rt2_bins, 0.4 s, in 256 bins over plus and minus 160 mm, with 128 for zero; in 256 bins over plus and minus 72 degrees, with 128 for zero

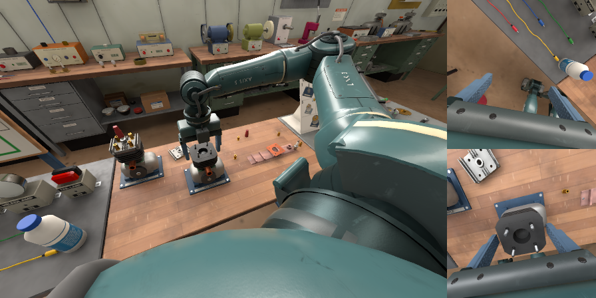R 398 -222 140, 0 0 -100, -32 -95 0, 93. L 391 391 259, -1 0 -100, 21 -98 0, 110. Base. Head -40 45. Camera 92 -52 496, 54 -46 -71, -64 -77 0

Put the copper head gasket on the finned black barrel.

0 124 118 180 128 128 106 47 128 128 128 128 128 128 0 128 128 128 128 128
